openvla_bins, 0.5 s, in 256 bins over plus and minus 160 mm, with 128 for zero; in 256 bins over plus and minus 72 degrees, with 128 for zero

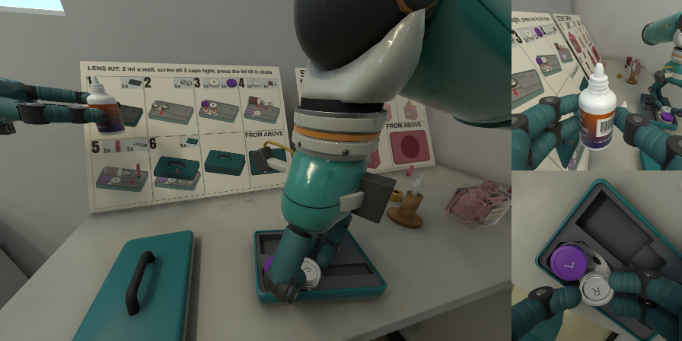R 58 114 197, 0 90 43, 68 -31 66, 22, tips 0 -21 130, 12 17 131, -12 18 131. L -224 -83 248, 94 4 35, 30 42 -85, 26, tips 0 22 145, 12 -21 146, -12 -21 146. Base. Head -14 26. Camera 217, 0 -90 -44

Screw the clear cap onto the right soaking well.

128 128 128 128 128 128 61 128 120 131 128 134 130 128 134 130 128 128 128 128 128 128 23 128 128 128 128 128 128 128 128 128 128 128 128 128 128
